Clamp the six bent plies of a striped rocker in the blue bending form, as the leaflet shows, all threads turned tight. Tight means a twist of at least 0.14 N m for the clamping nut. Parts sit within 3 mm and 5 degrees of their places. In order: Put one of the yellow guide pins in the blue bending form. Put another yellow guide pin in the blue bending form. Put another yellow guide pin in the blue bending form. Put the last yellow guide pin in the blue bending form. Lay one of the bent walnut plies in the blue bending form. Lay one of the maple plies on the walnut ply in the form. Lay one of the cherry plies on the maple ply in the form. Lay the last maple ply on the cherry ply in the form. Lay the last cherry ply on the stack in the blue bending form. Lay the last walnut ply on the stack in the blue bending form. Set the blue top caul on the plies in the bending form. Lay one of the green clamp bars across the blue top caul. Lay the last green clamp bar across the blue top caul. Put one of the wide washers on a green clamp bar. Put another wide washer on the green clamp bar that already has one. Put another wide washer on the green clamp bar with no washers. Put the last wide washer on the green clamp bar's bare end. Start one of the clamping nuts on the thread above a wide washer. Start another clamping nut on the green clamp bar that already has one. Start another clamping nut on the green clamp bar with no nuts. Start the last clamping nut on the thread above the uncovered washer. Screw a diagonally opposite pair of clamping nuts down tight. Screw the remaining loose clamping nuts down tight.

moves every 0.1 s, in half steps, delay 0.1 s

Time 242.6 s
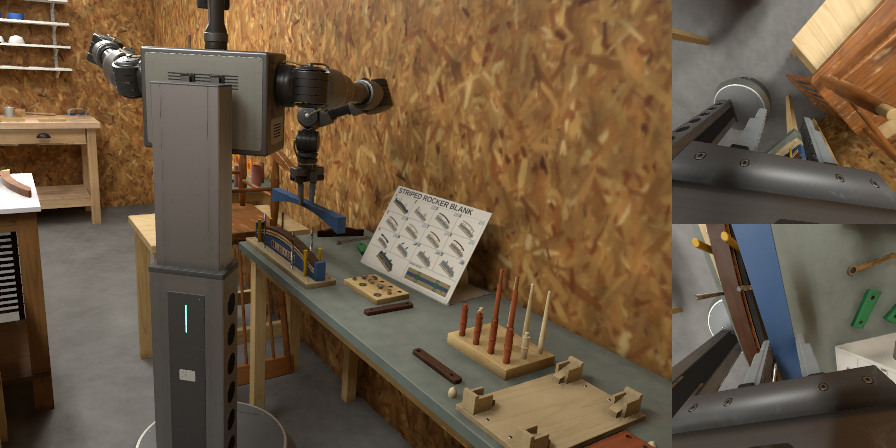C515 R475622741500600500586500552031e530528739 L355595776500600500549500587048e303502759

hold
hold
hold
R498498501502502499500
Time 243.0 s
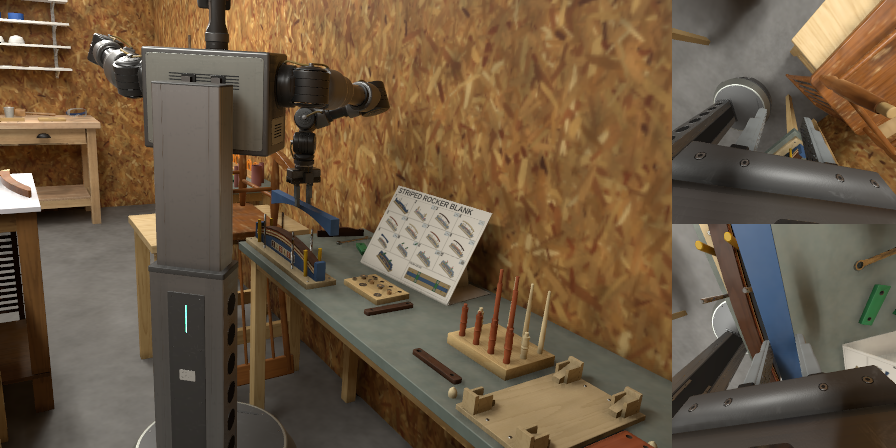C515 R475623741500600500586500551031e529528739 L356595776500600500549500587048e303502759

hold
R500498500500500500500
R496498491
R486498476503500501500
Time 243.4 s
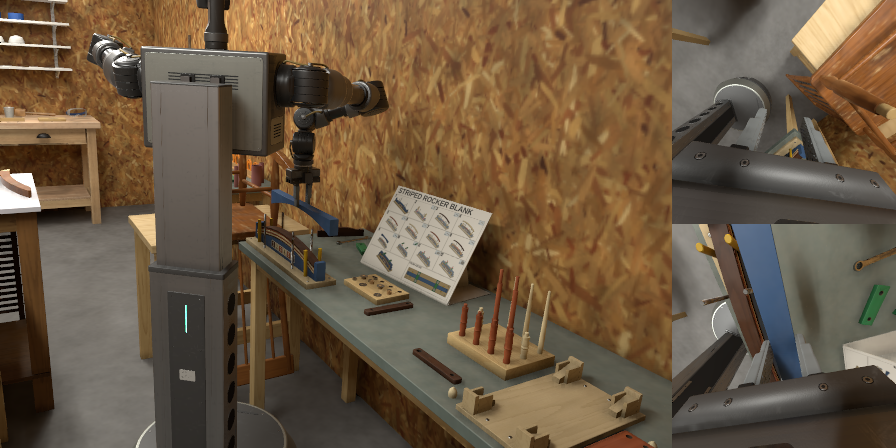C515 R474623740500600500587500550031e529528739 L356595776500600500549500587048e303502759

R471500456503502503500e477506512
R459500441503500503500e461506520
R456504438503500503500e442500528
R459512441503500503500e438506527
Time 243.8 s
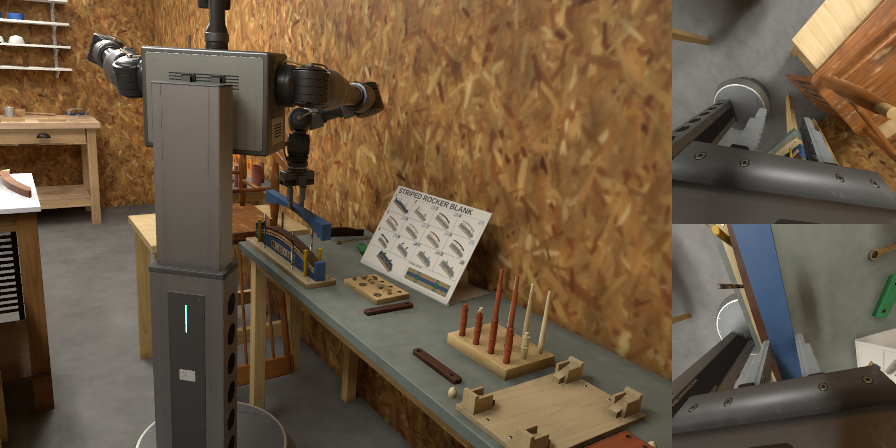C515 R467624730498600504587500549031e521530743 L356595776500600500549500587048e303502759

R474522457503500501500
R487530477
R496528491
R501514497
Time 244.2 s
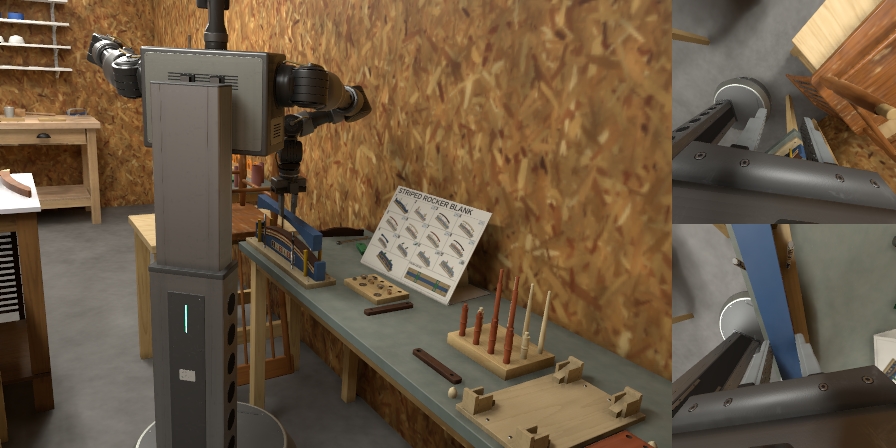C515 R463629724498600505587500549031e514535745 L356595776500600500549500587048e303502759

hold
hold
hold
hold
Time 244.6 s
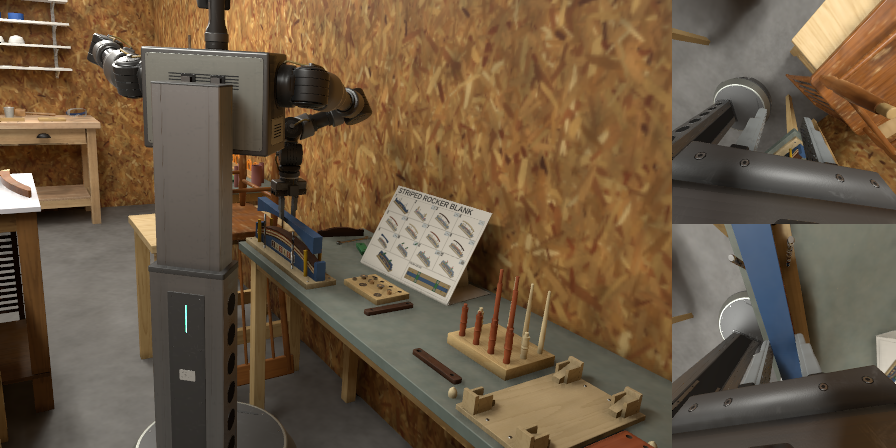C515 R463630724498600505587500549031e515536745 L356595776500600500549500587048e303502759

R501502502501498502500
R501508502
R502520499
R501528497502500499500
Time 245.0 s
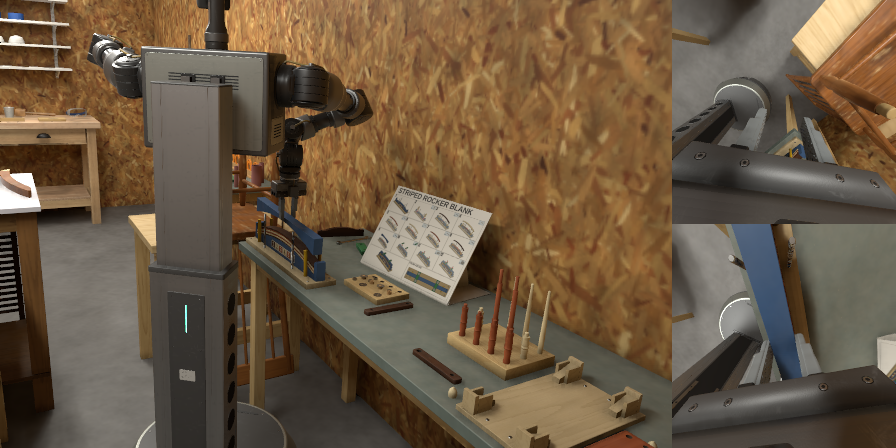C515 R463632724497600505587500550031e516538744 L356595776500600500549500587048e303502759

R501530497
R502526495
R505516491
R506506489
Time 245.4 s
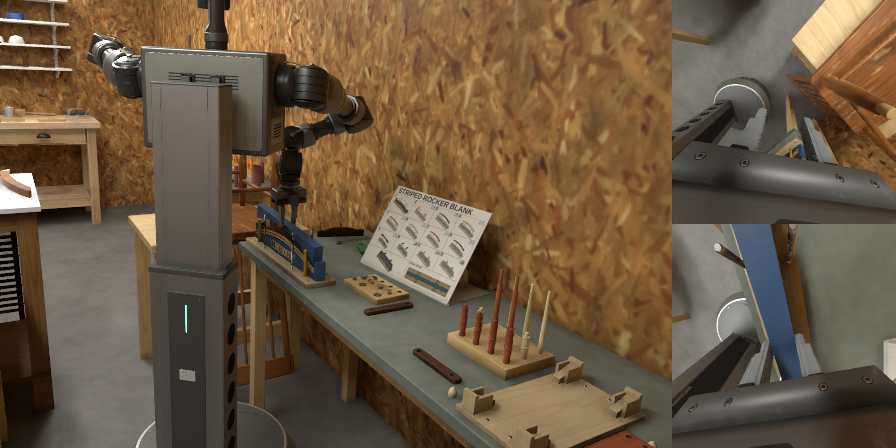C515 R464638723497600506587499550031e517543742 L356595776500600500549500587048e303502759

R503500492
hold
hold
R500498500
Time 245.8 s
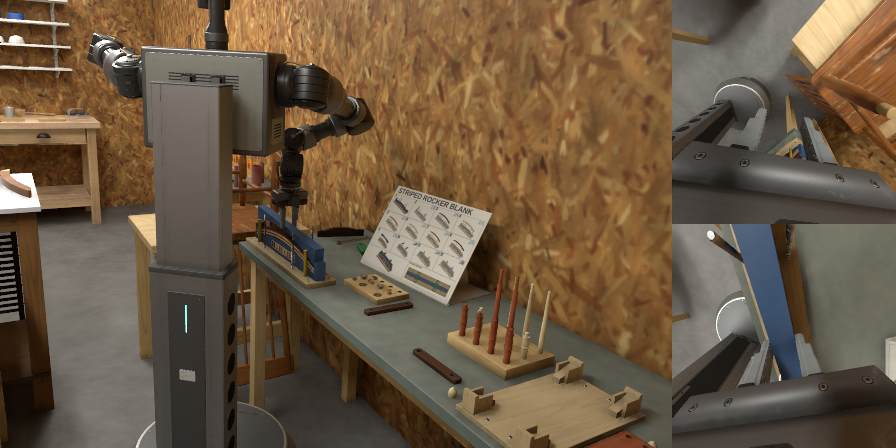C515 R464638722497600506587500550031e517544742 L356595776500600500549500587048e303502759

hold
R501498497
R504498494
R503498492
hold
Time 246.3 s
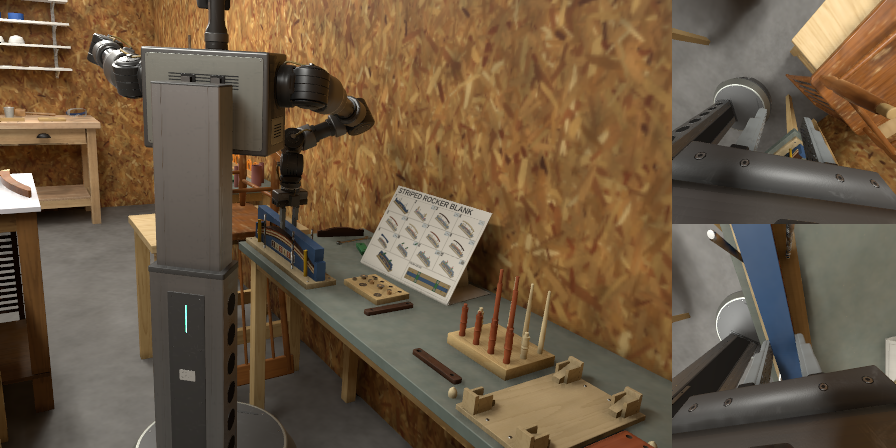C515 R464638722497600506587500550031e517544742 L356595776500600500549500587048e303502759

hold
R504500494
hold
R504502494
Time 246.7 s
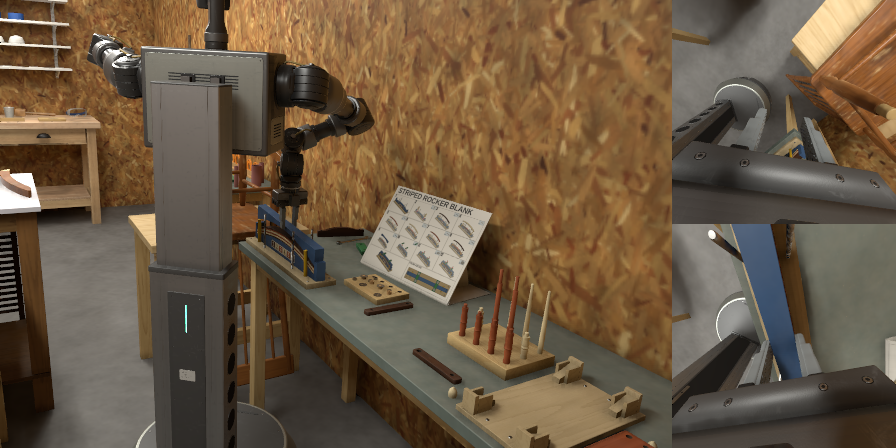C515 R464638722497600506587500550031e517544742 L356595776500600500549500587048e303502759

R503508497495500498500
R501514497492500497500
R500516500492500497500
R500516500492500497500
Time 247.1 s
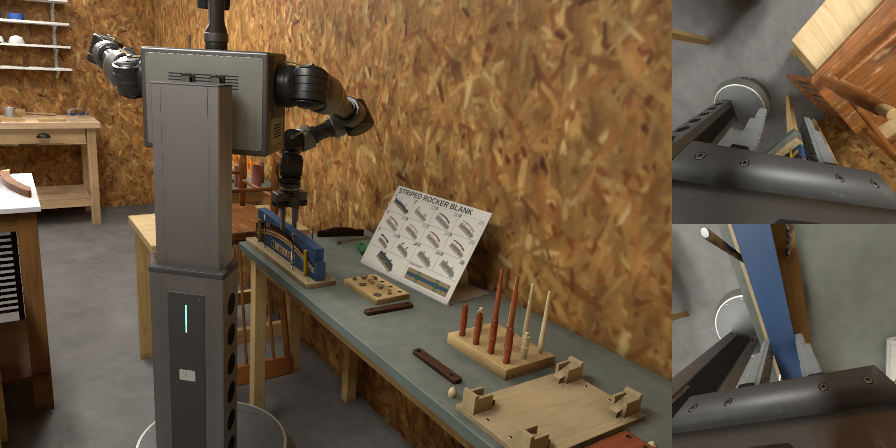C515 R464640722499600502587500550031e516545742 L356595776500600500549500587048e303502759

R499510498
hold
hold
R501500497
hold
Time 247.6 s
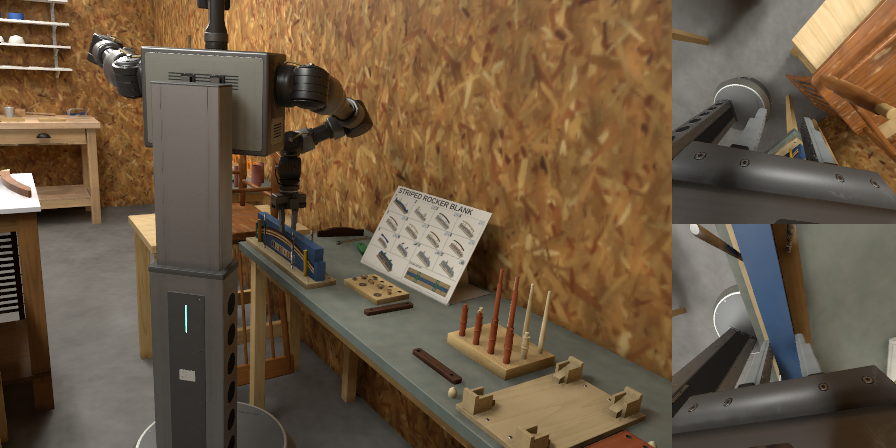C515 R464641722500600500587500550031e516546742 L356595776500600500549500587048e303502759

R501502497500500500511
hold
R501500497
hold
hold
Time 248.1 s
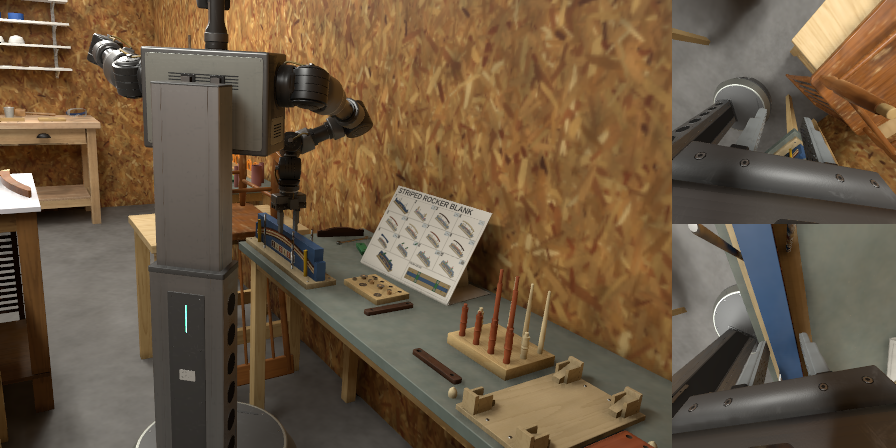C515 R464641722500600500587500550042e516546742 L356595776500600500549500587048e303502759

hold
R499506503
R499518507
R499528507
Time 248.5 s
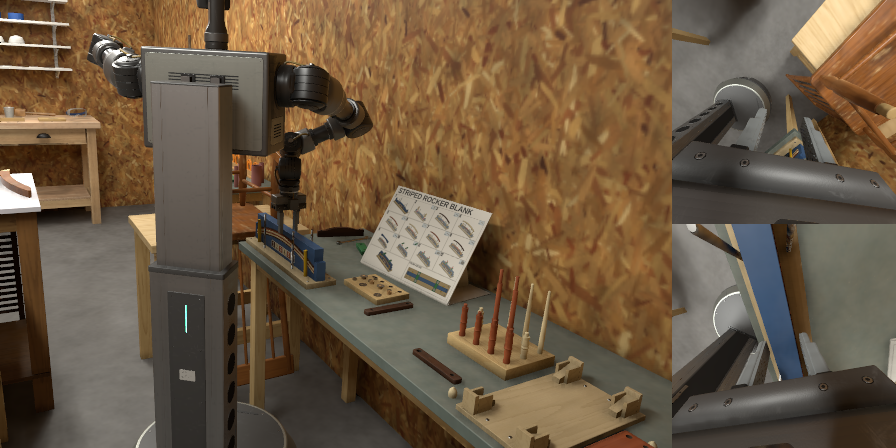C515 R464643723500600500587500550042e516547741 L356595776500600500549500587048e303502759

R499534503
R500536500
R500534500
R500524500
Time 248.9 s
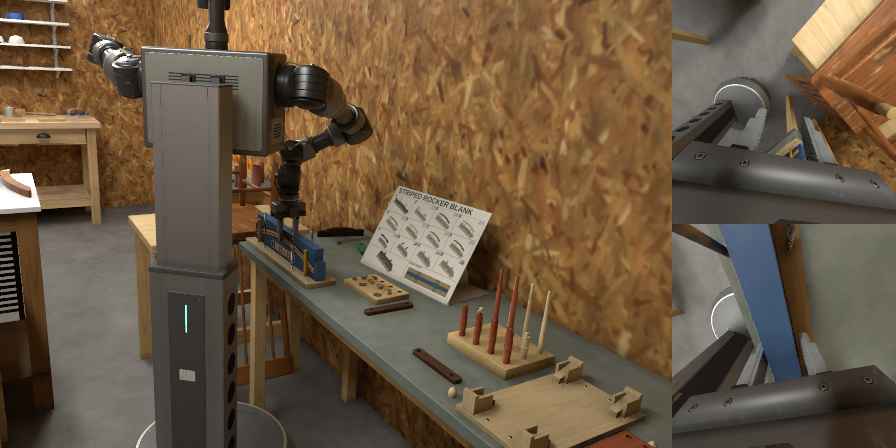C515 R464650723500600500587500550042e516553739 L356595776500600500549500587048e303502759

R500512500
hold
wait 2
R500498500500500500485
hold
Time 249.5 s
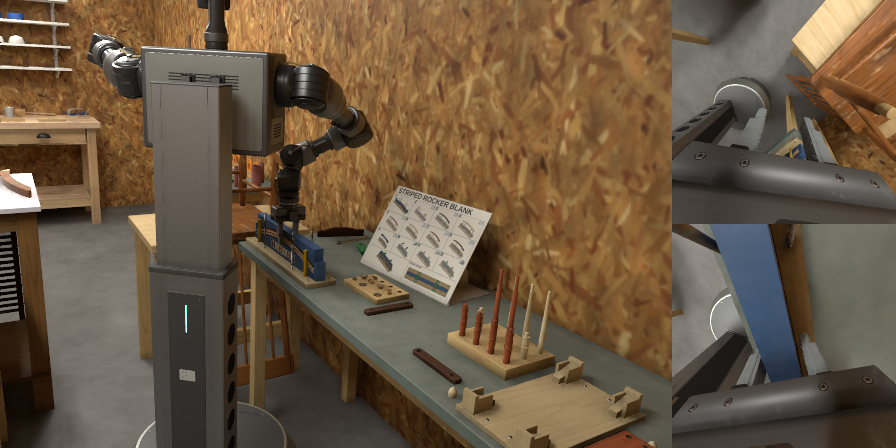C515 R464652723500600500587500550042e516554739 L356595776500600500549500587048e303502759

hold
hold
hold
hold
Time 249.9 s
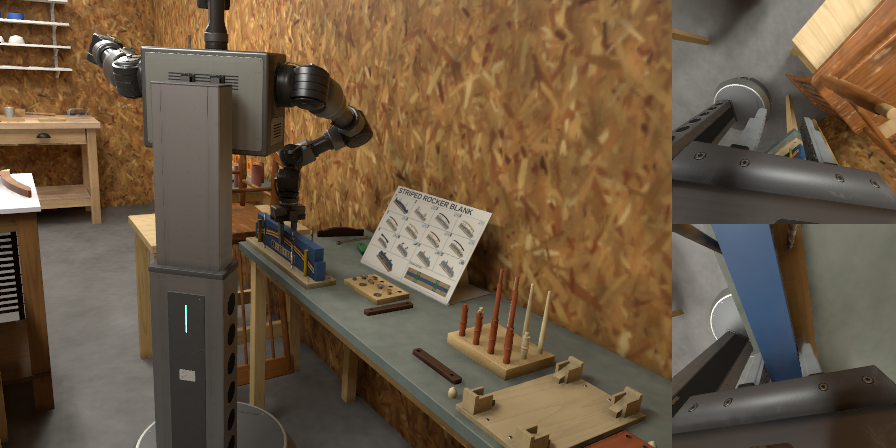C515 R463652723500600500587500550032e516554739 L356595776500600500549500587048e303502759

R502500499500500500495
hold
hold
hold
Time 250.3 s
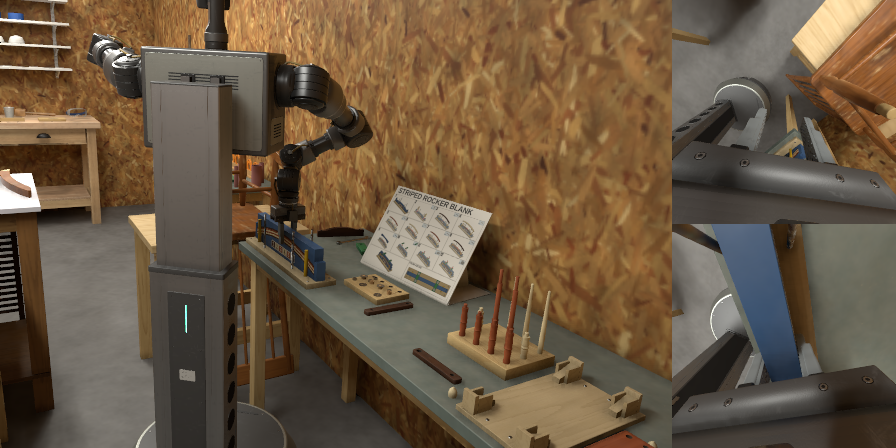C515 R463652723500600500587500550032e516554739 L356595776500600500549500587048e303502759

hold
R502500499500500500523
hold
hold
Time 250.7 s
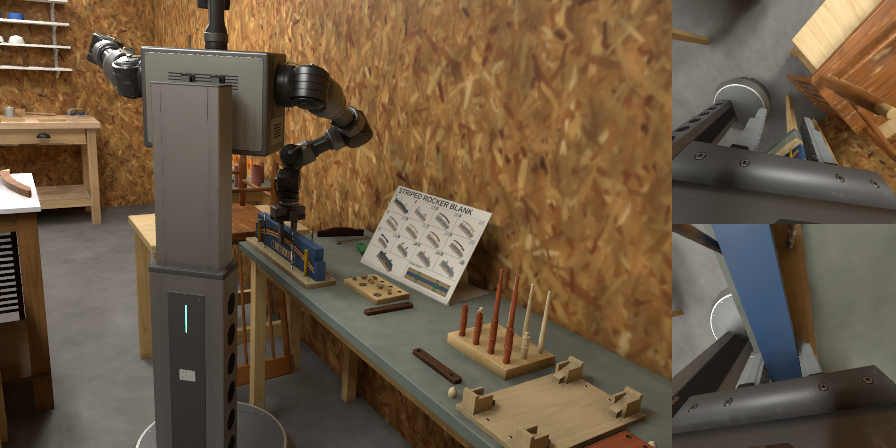C515 R463652723500600500587500550042e516554739 L356595776500600500549500587048e303502759

R500500500
hold
R500476500e496478510
R500444500e493454520
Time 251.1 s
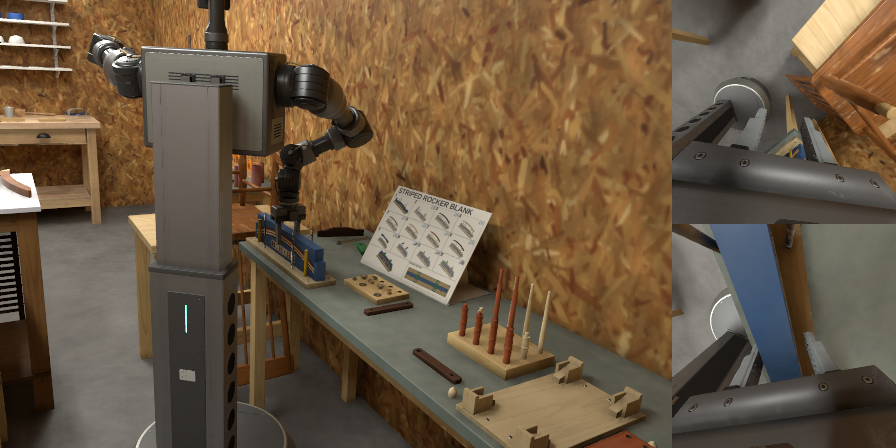C515 R464651723500600500587500550055e516552739 L356595776500600500549500587048e303502759

R503424501e496438523
R505422502
R530434516500506500500
R564450530500514500500
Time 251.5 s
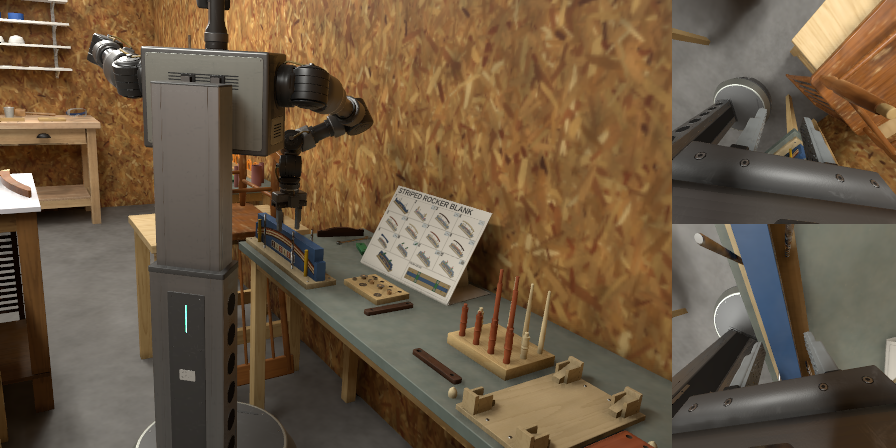C515 R465636724499600501587500550055e518539743 L356595776500600500549500587048e303502759

R595462543500520500500
R611468550500524500500
R617468554500526500500
R619466555500526500500
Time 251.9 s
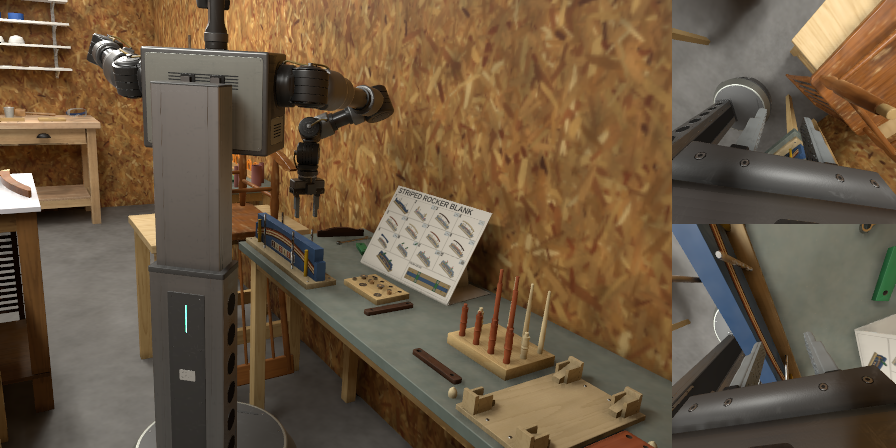C515 R485628733500600501593500536055e541529731 L356595776500600500549500587048e303502759

R618466556499526498500e578450432
R616468557499526498500
R616468557500526500500
R619468555500526500500
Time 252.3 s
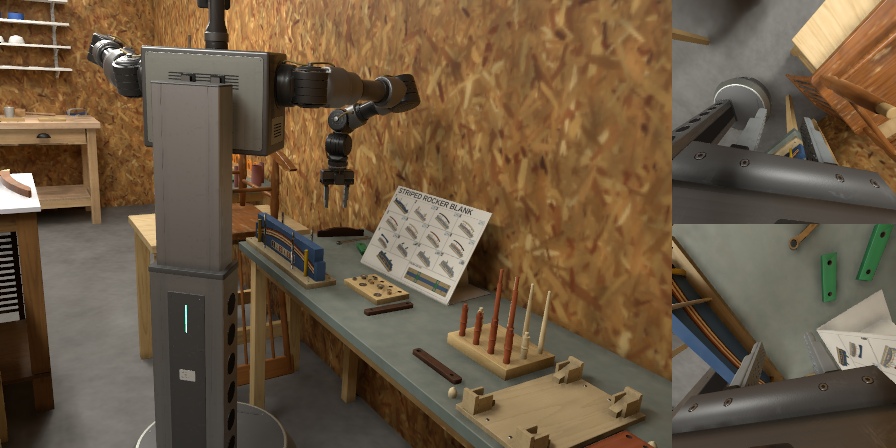C515 R509621745500600500599500517055e556520717 L356595776500600500549500587048e303502759

R619470555499524498500
R619474555499526498500
R607490552502524499500
R594510546502520499500e500500500
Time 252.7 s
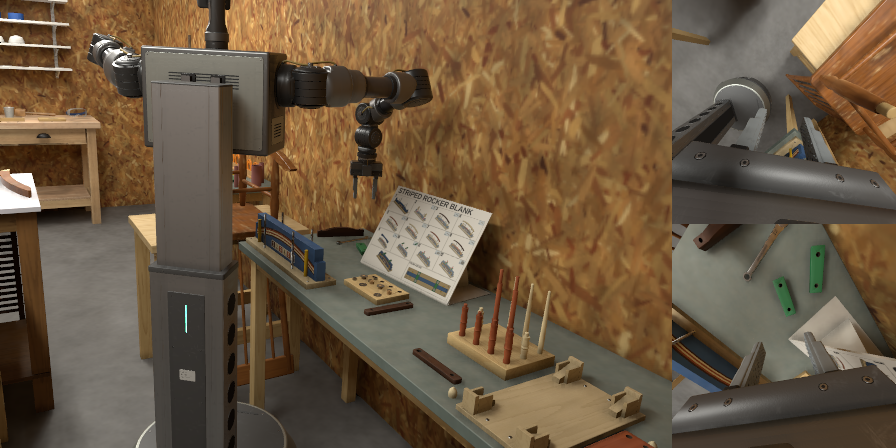C515 R535615757500600500600500498055e560517710 L356595776500600500549500587048e303502759

R573542535499516498500
R549574525499510498500
R527604513501506497500
R509622505
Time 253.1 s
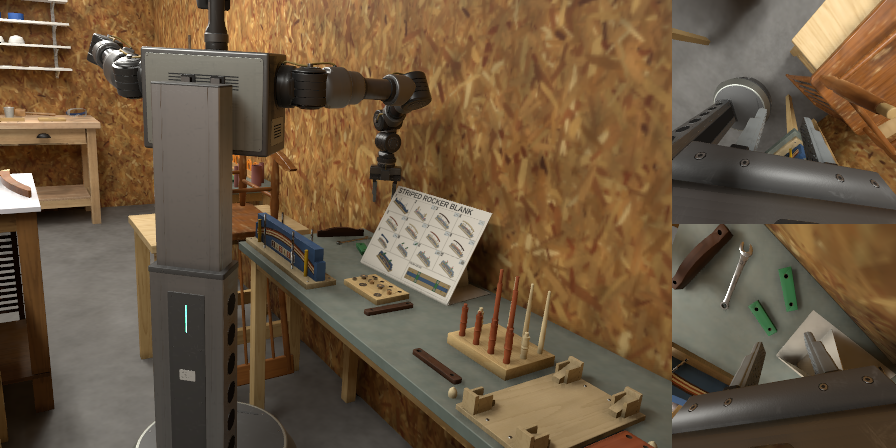C515 R549626764500600499599500488055e557525714 L356595776500600500549500587048e303502759

R499618498
R497594497
R497558497
R497524499
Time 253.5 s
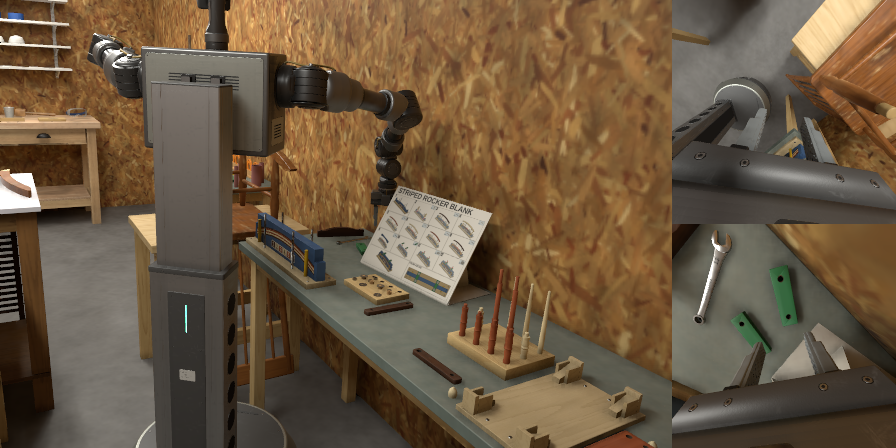C515 R549648764500600500599500488055e552538718 L356595776500600500549500587048e303502759

hold
hold
hold
R504516509498500501503
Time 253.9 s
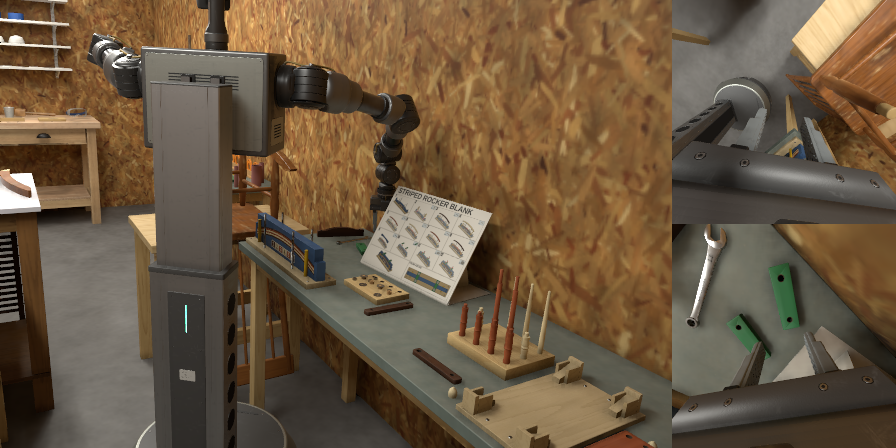C515 R549649764501600500599499488055e552538718 L356595776500600500549500587048e303502759

R509532518
R507544517501502502500
R504546509
R501546502500500500500
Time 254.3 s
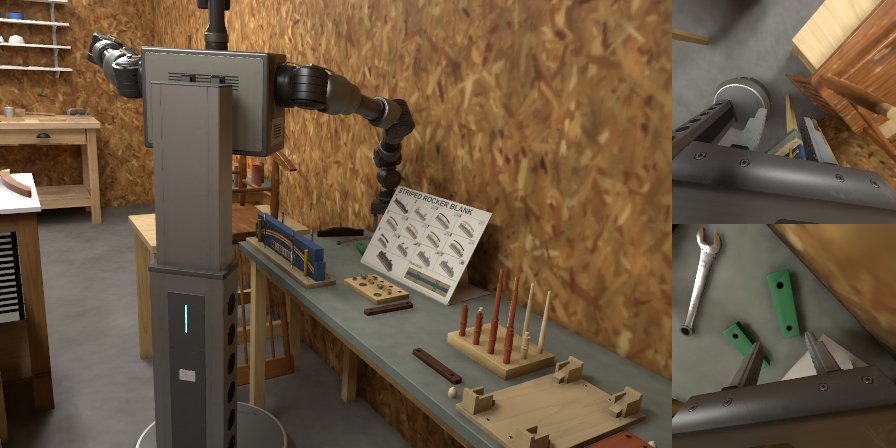C515 R550656767499600500599501487058e546545721 L356595776500600500549500587048e303502759

R502546499
R499542498
R500536500
R500522500
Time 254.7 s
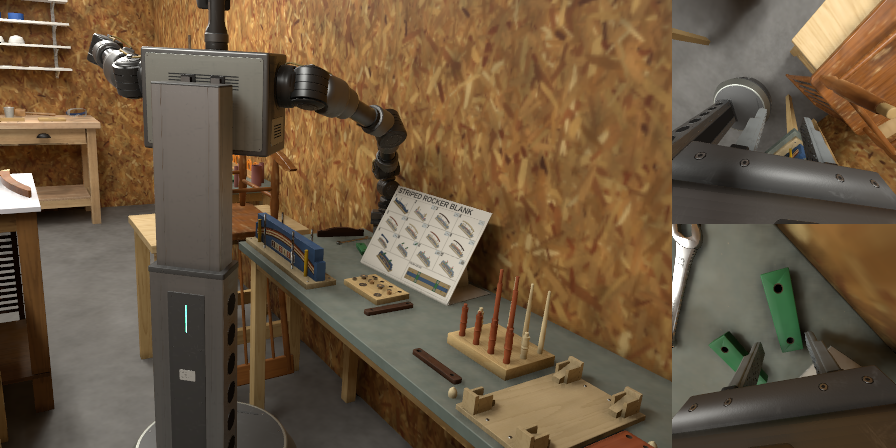C515 R550666767499600499599500487058e541553723 L356595776500600500549500587048e303502759

hold
hold
hold
hold
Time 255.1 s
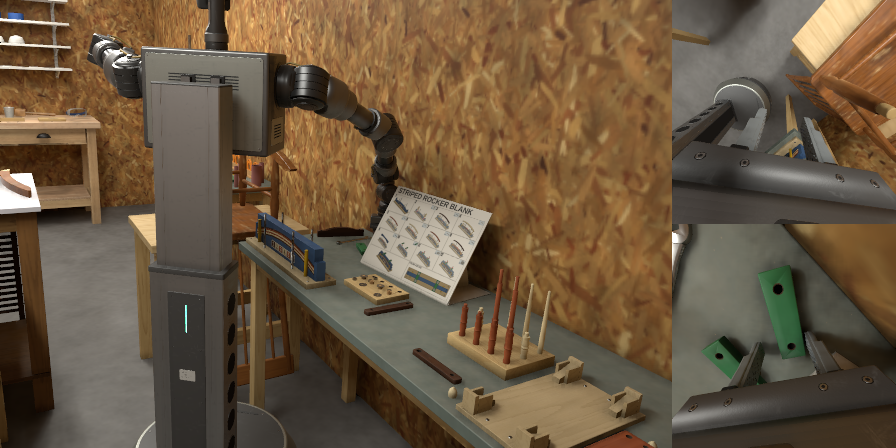C515 R550668767500600500599500487058e540554723 L356595776500600500549500587048e303502759

R500500500500500500460
R500500500500500500460
R500500500500500500460
R500498500500500500460
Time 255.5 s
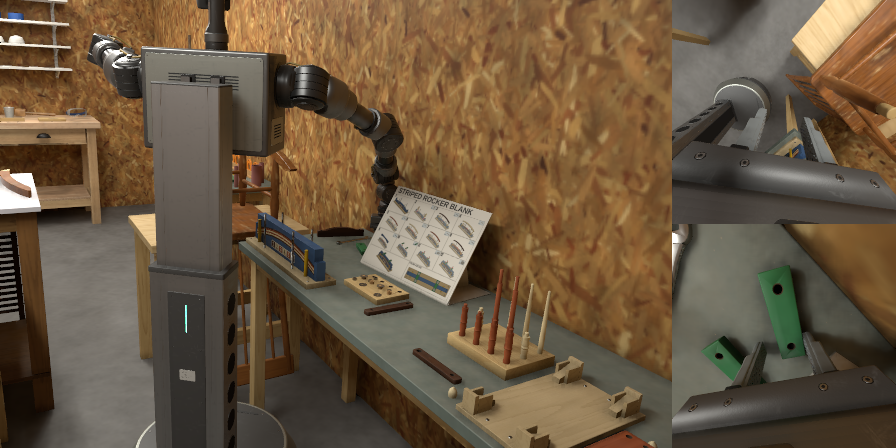C515 R550668767500600500599500487038e540554723 L356595776500600500549500587048e303502759

R500498500500500500462
hold
R500494500
R500468500
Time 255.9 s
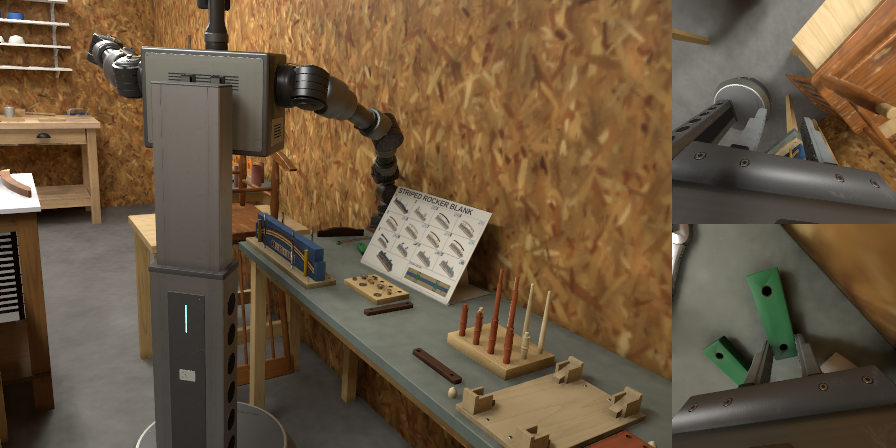C515 R550667767500600499599500487031e541554723 L356595776500600500549500587048e303502759

R498438501
R486418497500506500500
R471416492500512500500e541430484
R445428481500524500500
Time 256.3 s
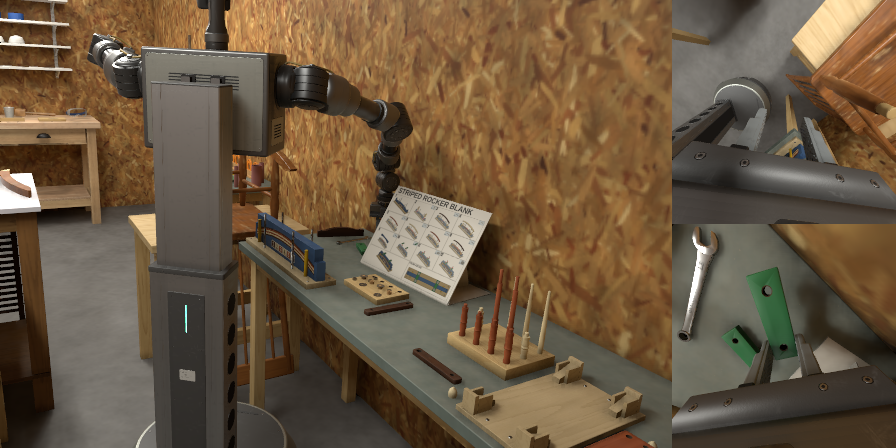C515 R548652766500600500599500483031e549541720 L356595776500600500549500587048e303502759

R421444469498536501500
R405456452498544501500
R398462435500546500500
R402466423501546502500
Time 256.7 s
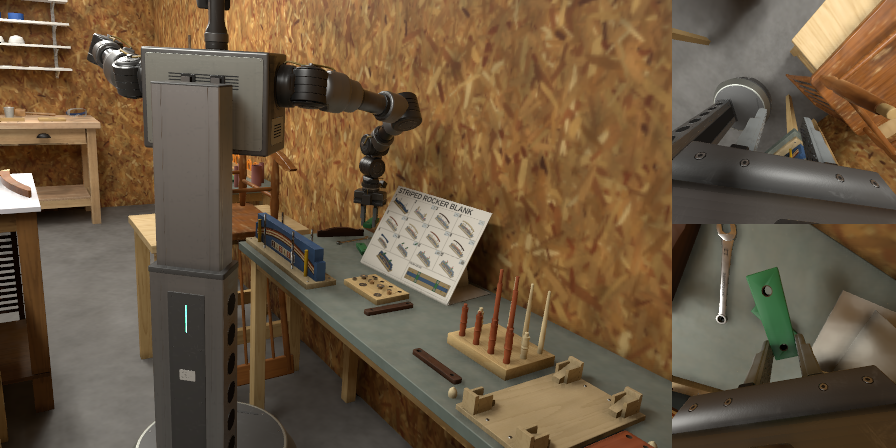C515 R529642757501600500589499455031e555536715 L356595776500600500549500587048e303502759

R405468415499544503500e513496484
R409468409498542501500e503496497
R411468407498540501500e495502504
R411468409498540501500e489504515
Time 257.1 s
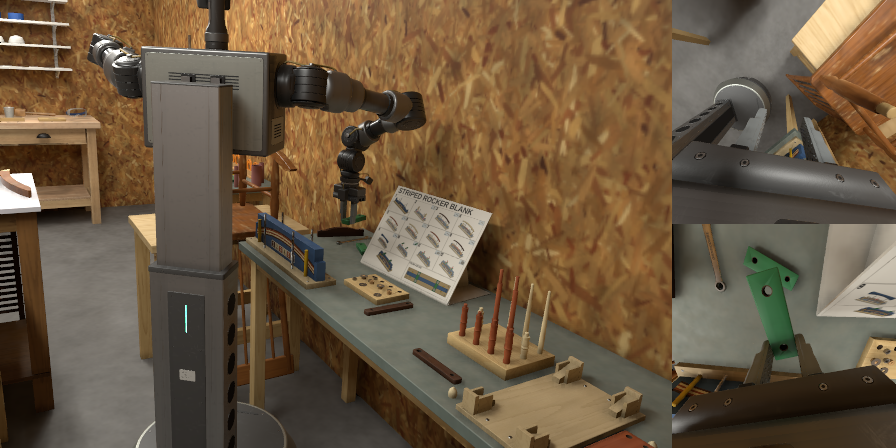C515 R510635738500600501571500430031e556535713 L356595776500600500549500587048e303502759

R409468409498540501500e472510533
R408468410498540501500e450500559
R408468416498538501500e427492581
R421474433498532501500e418486585
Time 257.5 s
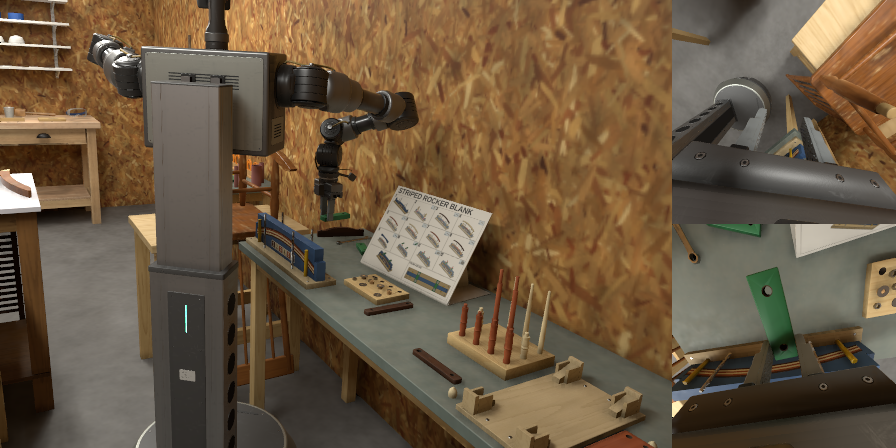C515 R492627720500600501549501413031e547535724 L356595776500600500549500587048e303502759

R439482451497524499500e414480580
R467490472e445482550
R489496489498504501500e478492515
hold
